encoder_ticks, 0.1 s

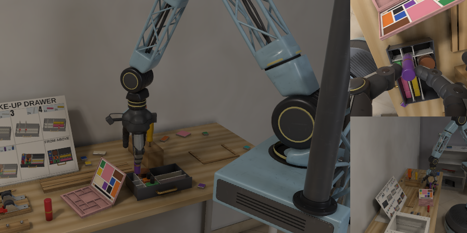R joints -4 31 4 123 -8 25 53, 598 55 150, 3 -2 -100, 78 -63 4, 18, tips 0 -22 176, 30 94 176, 0 19 178, -30 94 176. Torso joints 537. Base. Camera -289 972 782, 58 -73 -36, -78 -63 3
2008,2401,2090,3449,1954,2330,2653,18,0,-22,176,30,94,176,0,19,178,-30,94,176,537,0,0,2048

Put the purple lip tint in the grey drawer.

2001,2421,2082,3451,1950,2303,2658,3,0,-15,174,30,94,176,0,10,174,-30,94,176,537,0,0,2048
